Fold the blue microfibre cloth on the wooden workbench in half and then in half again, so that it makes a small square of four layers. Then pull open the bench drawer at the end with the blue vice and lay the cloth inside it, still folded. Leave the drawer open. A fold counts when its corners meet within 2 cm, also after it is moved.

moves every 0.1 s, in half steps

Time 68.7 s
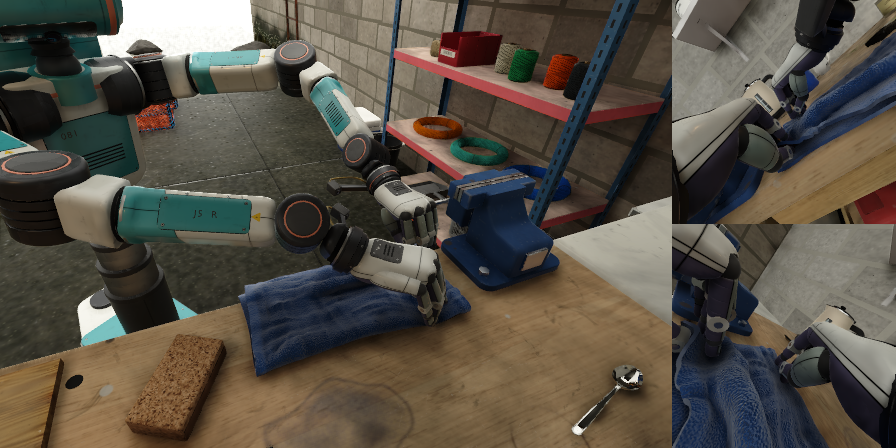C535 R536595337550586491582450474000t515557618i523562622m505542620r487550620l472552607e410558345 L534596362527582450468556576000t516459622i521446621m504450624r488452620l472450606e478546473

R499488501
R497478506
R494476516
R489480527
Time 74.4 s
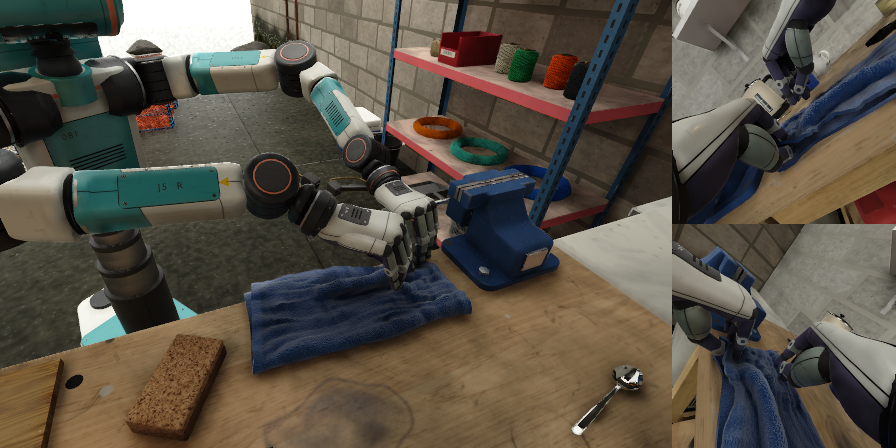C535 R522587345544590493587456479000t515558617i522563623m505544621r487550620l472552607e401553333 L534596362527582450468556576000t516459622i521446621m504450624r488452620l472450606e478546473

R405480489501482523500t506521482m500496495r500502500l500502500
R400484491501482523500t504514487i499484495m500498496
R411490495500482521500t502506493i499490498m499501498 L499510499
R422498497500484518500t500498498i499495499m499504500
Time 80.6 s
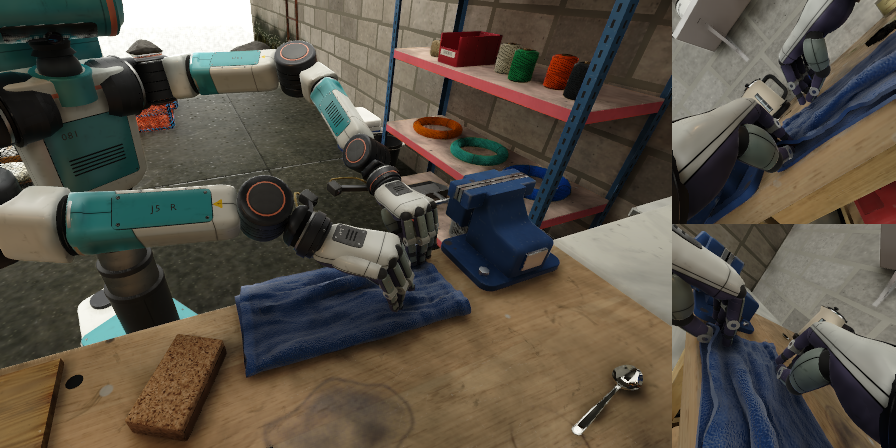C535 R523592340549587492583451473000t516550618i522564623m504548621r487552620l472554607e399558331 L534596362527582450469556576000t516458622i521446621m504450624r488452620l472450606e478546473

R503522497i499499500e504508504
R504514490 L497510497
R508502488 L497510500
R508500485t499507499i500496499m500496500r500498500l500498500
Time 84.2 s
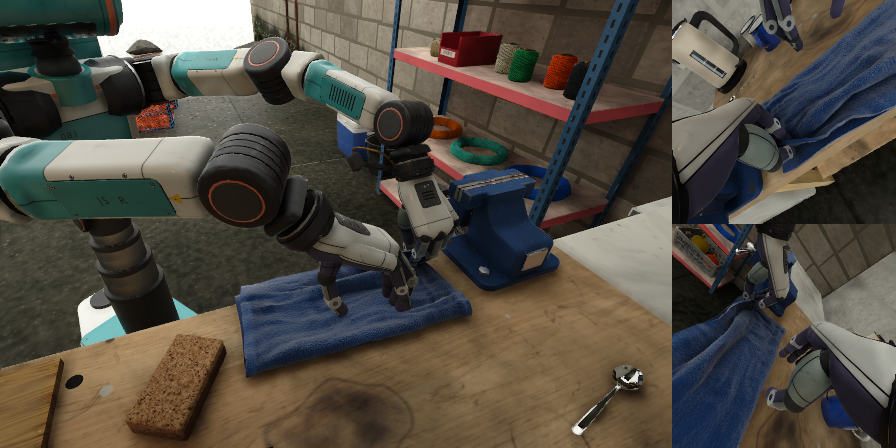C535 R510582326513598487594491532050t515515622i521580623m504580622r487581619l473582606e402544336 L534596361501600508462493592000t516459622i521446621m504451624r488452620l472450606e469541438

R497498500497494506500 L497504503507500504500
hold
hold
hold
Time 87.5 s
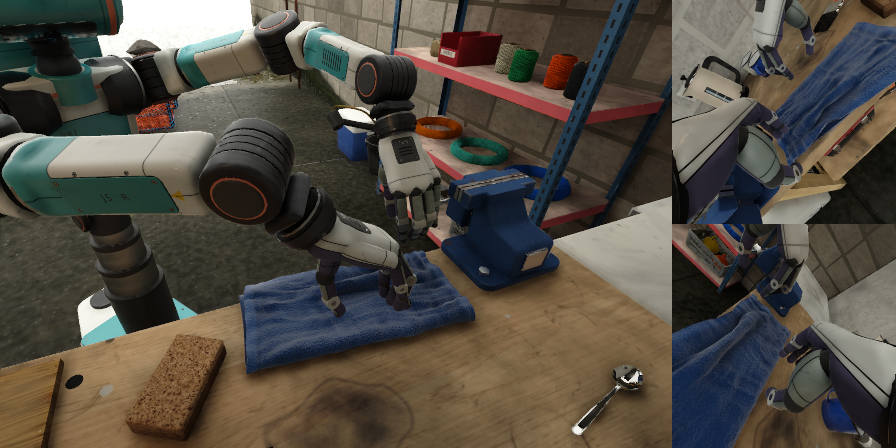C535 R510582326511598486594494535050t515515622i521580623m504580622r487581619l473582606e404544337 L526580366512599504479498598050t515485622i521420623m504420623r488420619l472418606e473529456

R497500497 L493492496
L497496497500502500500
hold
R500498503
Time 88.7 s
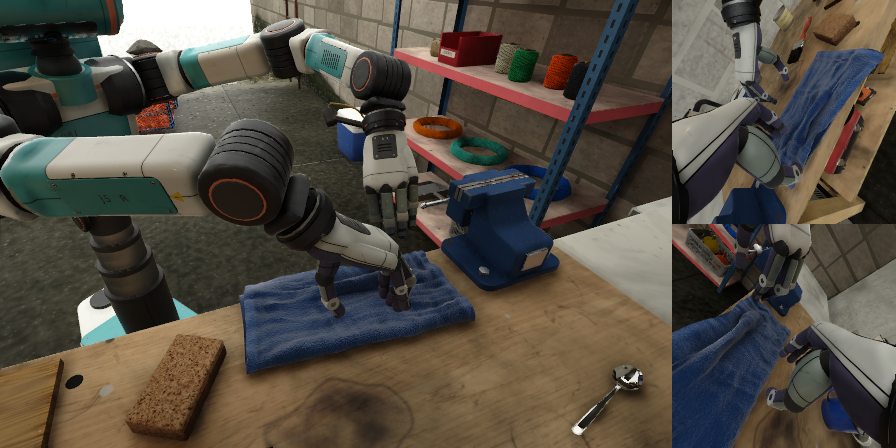C535 R510582325511598486594494534050t515515622i521580623m504580622r487581619l473582606e403544337 L518579363518598493513504599050t515485622i521420623m504420623r488420619l472418606e474533459

R500500503 L465502488493548493500e505524491
L468506485494546495500
L468506482493548493500
L468510479494548492500
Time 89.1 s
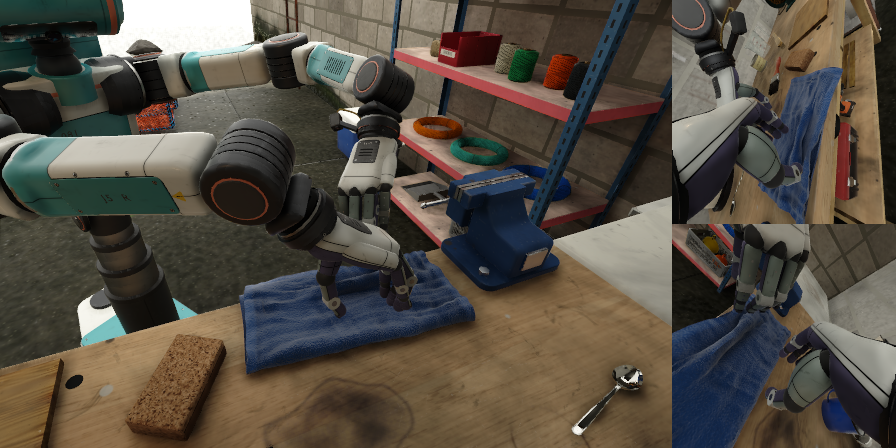C535 R510582326511598486594494535050t515515622i521580623m504580622r487581619l473582606e404544337 L511580359518597481549508587050t515485622i521420623m504420623r488420619l472418606e475539456

L469512478494548492500
L470514476494548495500
R501498501 L478518477494546495500
L479516478493544493500
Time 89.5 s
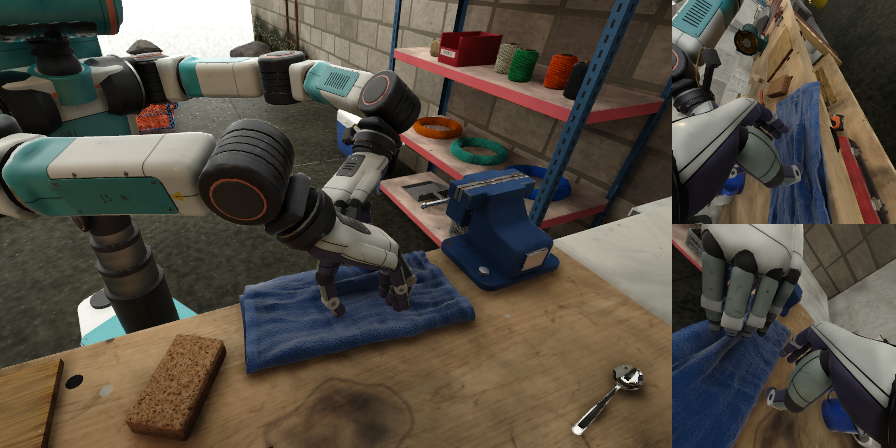C535 R510582326511598486594494535050t515515622i521580623m504580622r487581619l473582606e404544337 L505583353514595471577508563050t515485622i521420623m504420623r488420619l472418606e472545444

L482510484494534495500
L488508489498520496500
L494504495500510497500
hold
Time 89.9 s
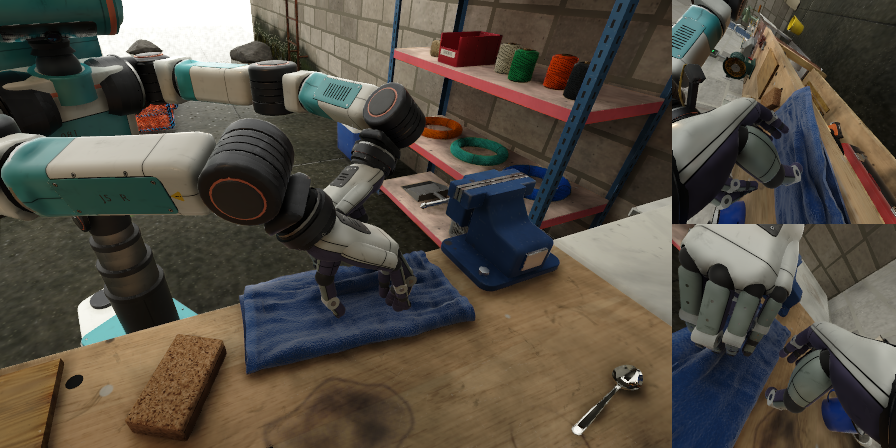C535 R510582326511598486594494535050t515515622i521580623m504580622r487581619l473582606e403544337 L502585350511593466588507548050t515485622i521420623m504420623r488420619l472418606e469547436

hold
hold
hold
R500510500500502500500 L500508497500502500500
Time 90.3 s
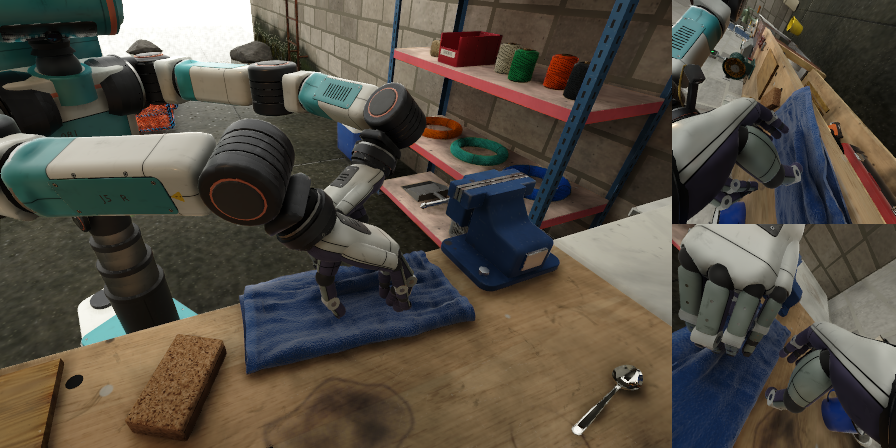C535 R510582326511598486594494535050t515515622i521580623m504580622r487581619l473582606e404544337 L502586350511593466588507547050t515485622i521420623m504420623r488420619l472418606e469547436

R504524501 L500518497
R507538501499504499500 L501528496500504500500
R510546504499506499500 L501536496500504500500
R506542500500504500500 L500534494500504500500
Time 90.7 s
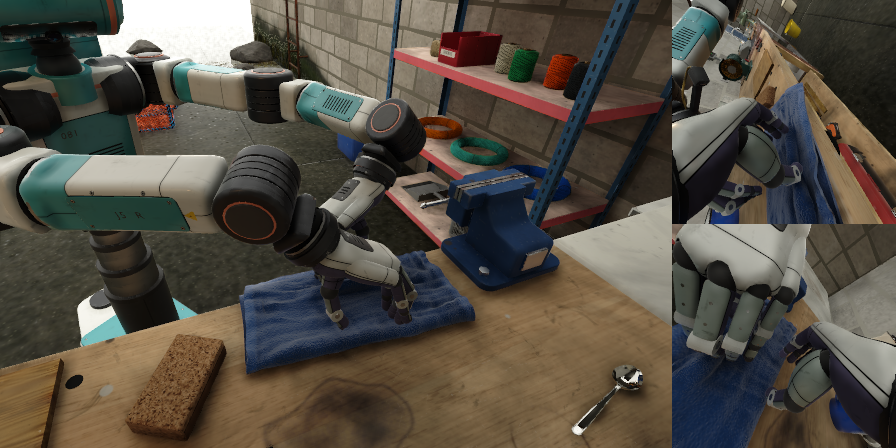C535 R511590326511598486595494532050t515515622i521580623m504580622r487581619l473582606e404548337 L502592350510593465589507545050t515485622i521420623m504420623r488420619l472418606e467551432

R503530497 L500526497
R500524500 L499522499
R500520503 L500518500
R500510503t500501500i500502500r500499500l500499500 L499512501
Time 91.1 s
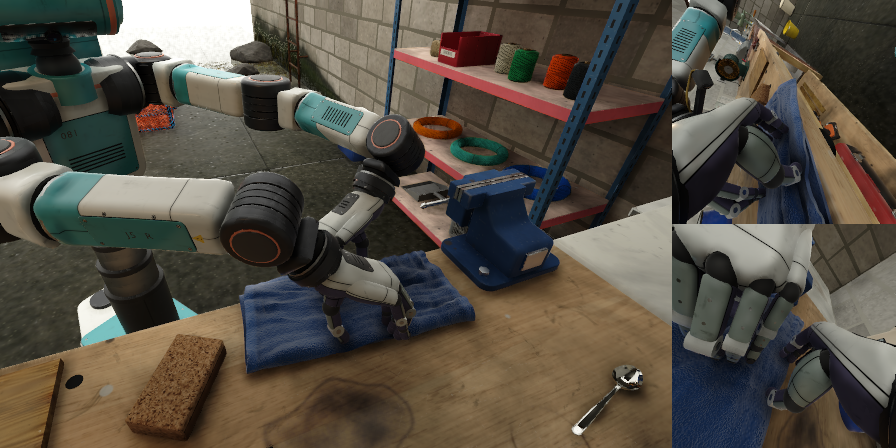C535 R512596326511598485595494531050t514515622i521580623m504580622r487581619l473582606e405551337 L503596349510593465589507544049t514484622i521420623m504420623r488420619l472418606e466553430

R500506503t501506499i500499500m500499500r500495500l500496501 L499510501t501501500
Rt502510498i499496500m500498500 L501510501
Rt502512498i499495500m500497500
Rr500498500l500498500
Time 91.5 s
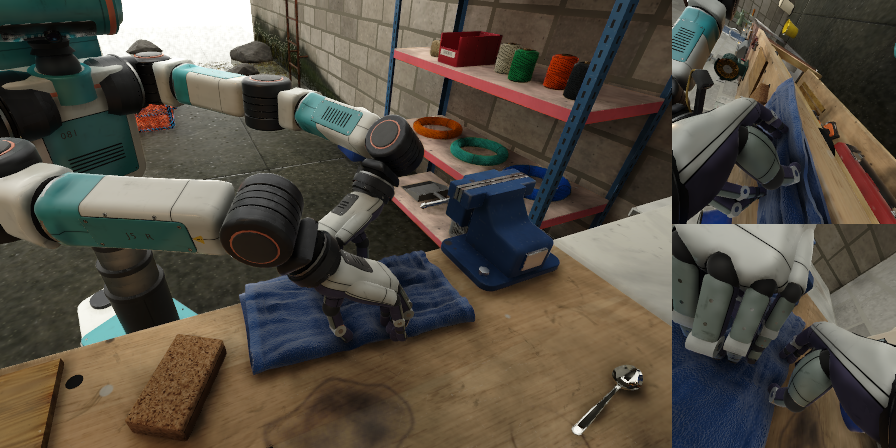C535 R511596326511598485595494531041t515522621i521577623m504578622r487576619l473578607e405552337 L503596349510593465589507544049t514484621i521420623m504420623r488420619l472418606e466553430

Rt501505500i500497500m500497500r500497500l500497501 Lt502502501
Rt500501500i500497499m500497500r500495500l500495501 Lt503502501
R501502499t500500501m500496500r500495500l500495501
R501504499t500498501r500496500l500496500 Lt503502501i499500500
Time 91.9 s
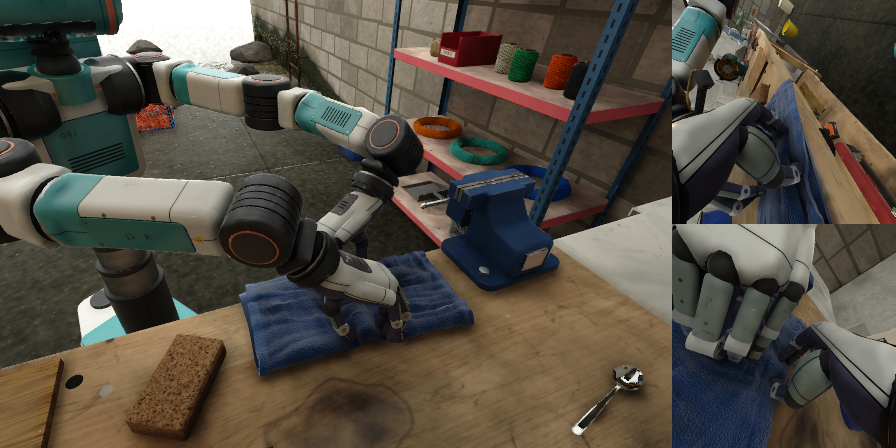C535 R511596326511598485595494531033t515527620i520574623m504575622r487572619l473574608e405552338 L502596349510593465589506544050t514485622i521420623m504420623r488420619l472418606e466553431

R501506499t500497501 L500510500
R503508500t500497501l500499500 L500510500
Rr500499500
R501508499t500497501m500501500 Lt504502501
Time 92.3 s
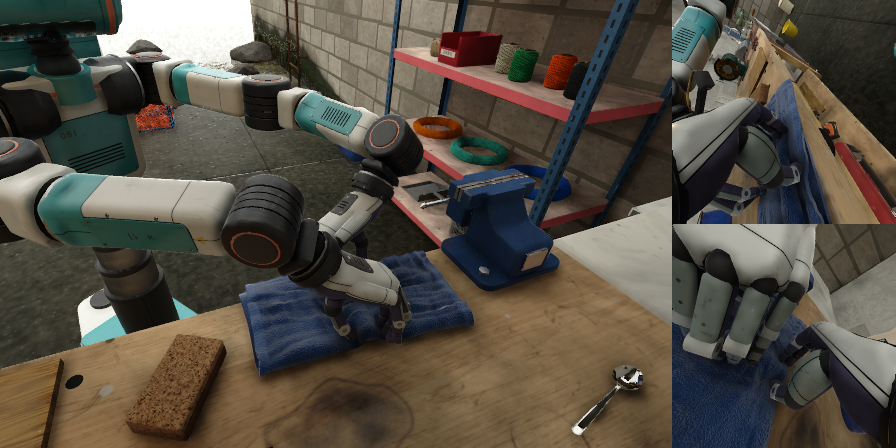C535 R512596326511598486595494531033t515525621i520574622m504573622r487570619l473572608e405552338 L502596349511593465589506544050t514484622i520420623m504420623r488420619l472418606e466553431

Ri501501501 Li501500500
R500510497
hold
R498510496l500499500 Lt505503501
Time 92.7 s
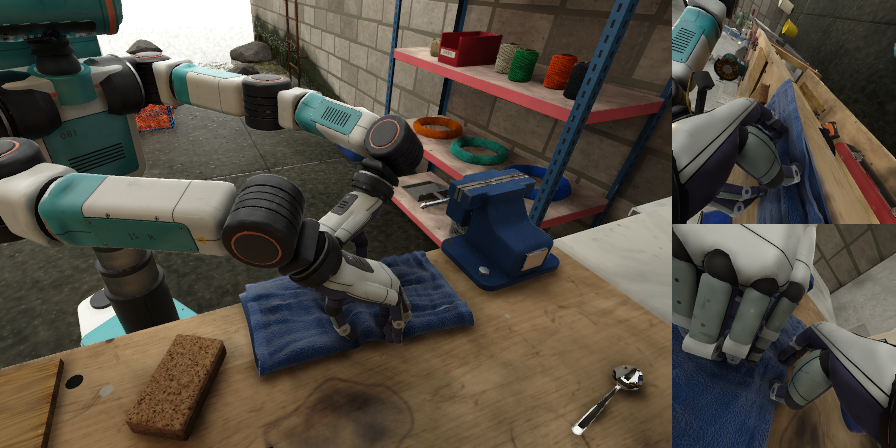C535 R512596326511598486595494531034t515525621i521574623m504574622r487569619l473571608e405552338 L502596349511593465589506544050t514485622i521420623m504420623r488420619l472418606e466553431

Rm500499501r500499500
Rt500498501
Ri500499500l500499500 Lm500501500
Rt501508499i500493499m500496499r500499500 Lt502498501i500504500m500505500r500504500l500504501
R500510497t502522494i499486498m501492498l500499500 Lt501496500i500505500m500506500r500505500l500505501
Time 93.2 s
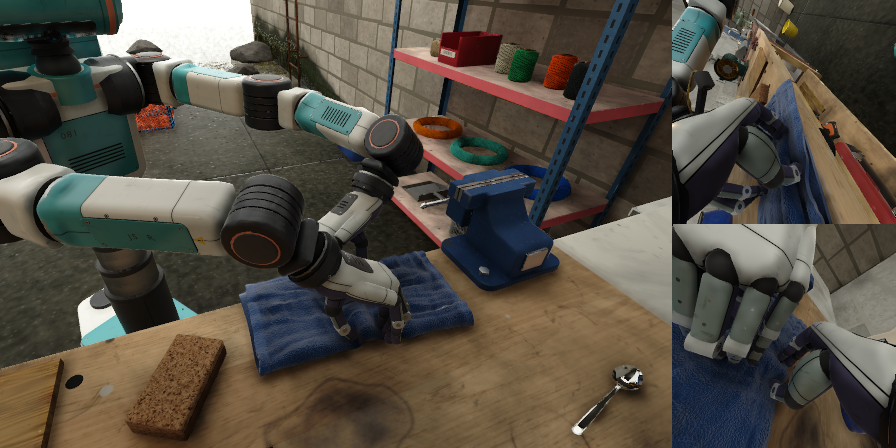C535 R512596326511598485595494531029t515527621i521572623m504572623r487568619l473570608e405552338 L502596349511593465589506544048t514484622i521421623m504422623r488421619l472420607e466553431

Rt504534485i499479495m501488496 Lm500506500
Rt505532485i499480495m501489497r500498500l500498500 Li500505500m500506500r500505500l501505501
Ri500482494m500490497r500496500l500496500 Li500506500m500506500r500505500l501506500
Rt503518491i500483495r500496500l500495500 Lt502497501i500506500m500506500r500505500
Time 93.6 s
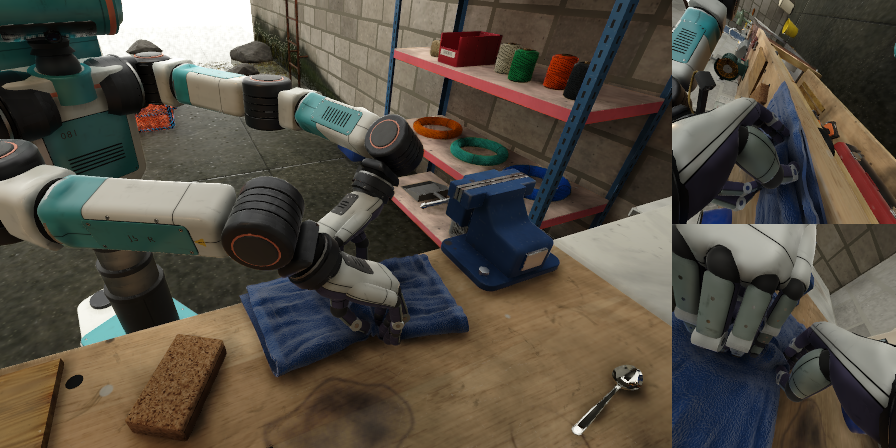C535 R512597326511598486595494531004t517546615i520564622m504565621r487566619l472568608e405552338 L503596349511593465589506544040t512482622i521426623m504429623r488427619l473426608e466553431

R500506500t503518490i500482495m500490497r500496500l500496500 Lt503496501i500507500m500506500r500505500l500505500
R500506497t503519489i499481494m500489497r500496500l500496500 L500508500t503495500i500507500m500506500r500505500l500506500
Rt503520489i499480494m500488497r500496500l500497500 Lt503494500i500508500m500506500r500505500l500507500
Rt503521488l500497500 L500510500t503493499i500508499m500506499r500505500
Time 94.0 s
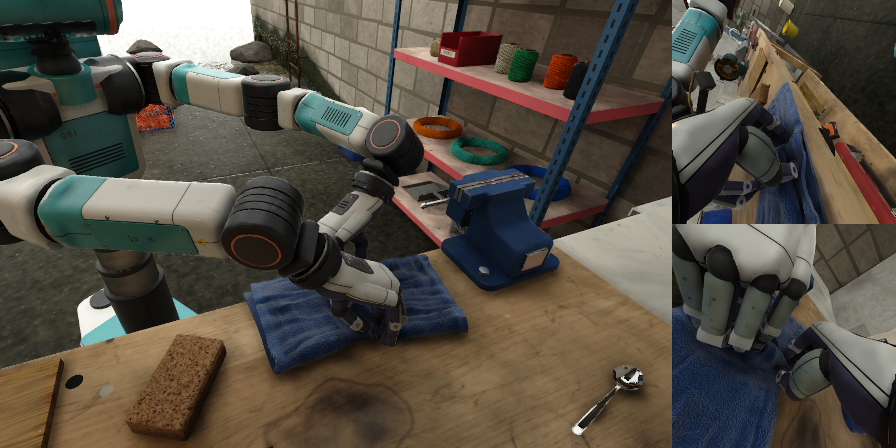C535 R512597326511598486595494531002t516545616i520563622m503563622r487560619l472562608e405552338 L503596349510593465589507544030t512480622i521433623m504437623r488433619l473434608e466553430

Rt503522488i500480494m501488496r500497500l500497500 Lt503494500i500508499m500506500r500505500l500504500
Rt504523487i500479493 Lt503494500i500507499m500506500r500505500l500503500
Ri499478493m501487495r500498500l500498500 Lt502495500m500505500r500505500l500503500
R500508500t503524486r500498500l500498500 Lt502494500m500506500r500505500l500503500
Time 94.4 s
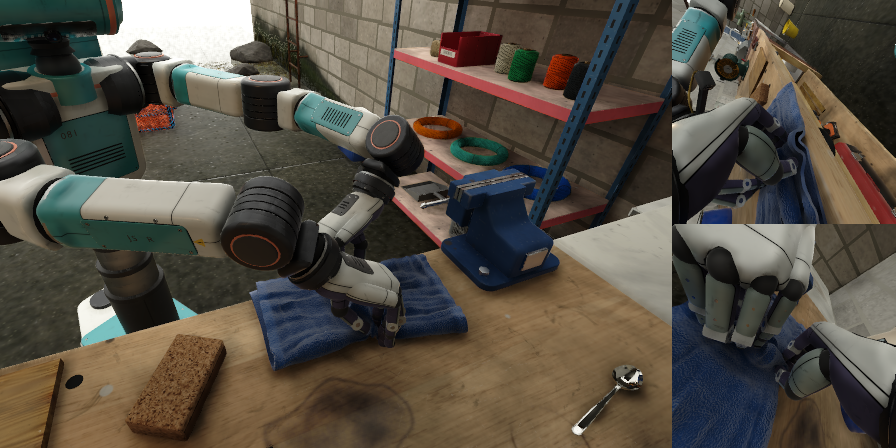C535 R512596326511598486595493531002t517546617i521563623m503563623r487558619l472560608e405552338 L503596349510593465589507544019t512475622i520440622m504443623r488439619l473438608e466553430

Rm501487495 Lt502494500i501505499m500506500r500505500l500503500
Ri500477492m501487495r500498500l500498500 Lt503494500m500506500r500505500l500503500
Lt503493500i500504499m500506499r500505500l500503500
Rt504525485m501486495 Lt503493500i500505499m500506499r500505500l500503500
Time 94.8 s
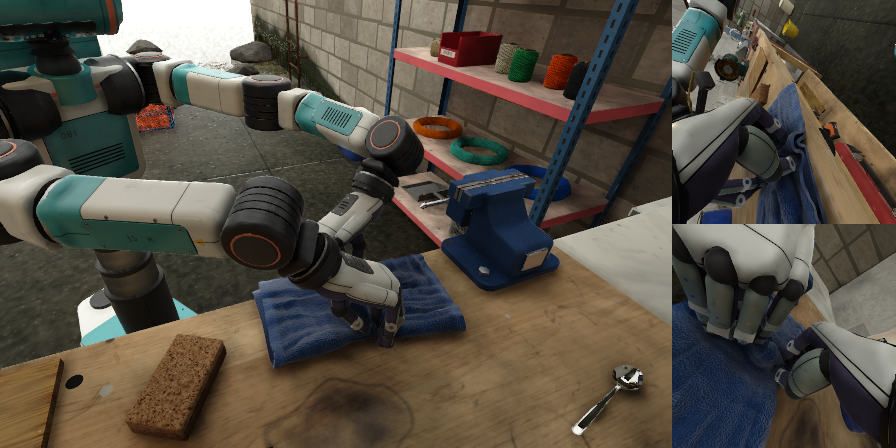C535 R512596326512598486595493531001t518546617i526561623m503561623r487556619l472558608e405552338 L502596349510593465589507544011t512472622i521443622m504449624r488446619l472442608e466553430

Ri495477492r500499500l500499500 Lt503497500r500505500l500504500
Rt502526484m501487495r500498500l500499500 Lr500505500l500504499
Rm501486494l500498500 Li500505499r500505500l500505499
R498508496t505526484i501476492 Li500505499l500504499
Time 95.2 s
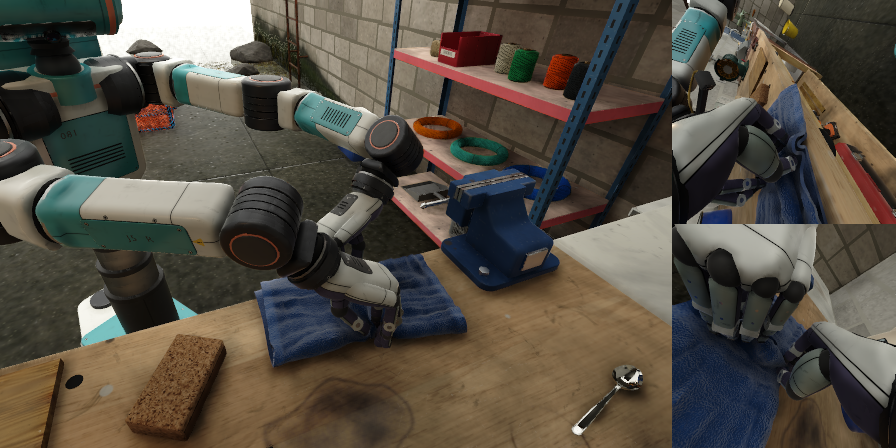C535 R512597326511598486595494531001t514546617i517562622m502561624r487554619l472556607e405552338 L502596349510593465590507544009t512473623i521447621m504450624r488451620l472447607e466553430

R500508497 Ll500499500
Lt503486497i499504499m500504498l500501500
R501506496 Lt505471490i499511496m501509496l500502500
Lt508459480i498518491m502513493
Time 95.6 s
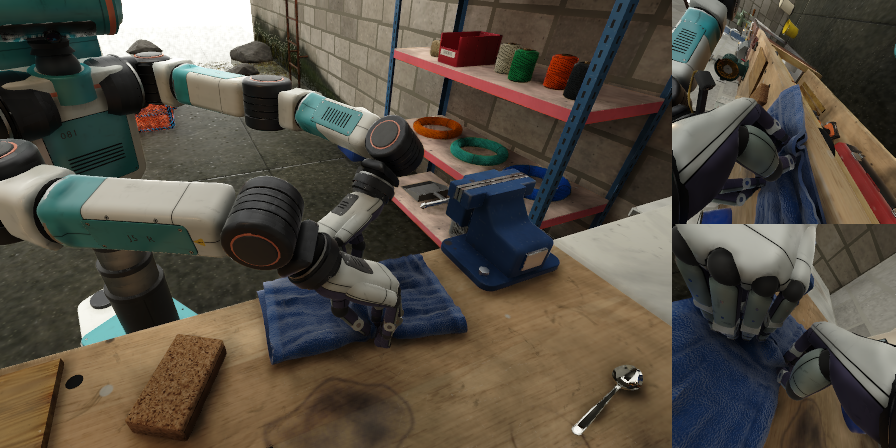C535 R512597326511598486595494531001t514546617i517561622m502561624r488554619l472556607e405552338 L502596349510593465589507544006t512470622i521448620m504450624r488453619l472448607e466553431

Lt509457477i498520490m502514492
Lt509458477i497521490
hold
L499508499t509458477
Lt509458476i497521489
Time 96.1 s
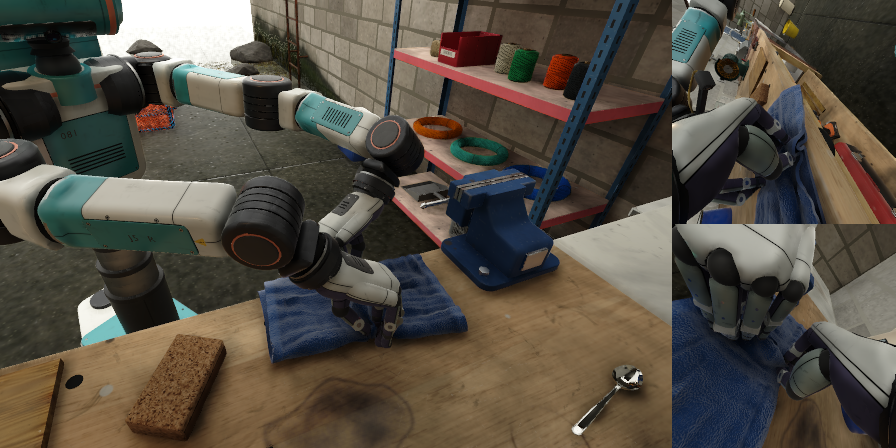C535 R512597326511598486595494531001t514546617i517561622m502561624r488554619l472556607e405552338 L503596349510593465589507544003t512467622i522449620m503449624r488453619l472450606e466553430

hold
Lt509458476i497522489
hold
R500508500 L500508503
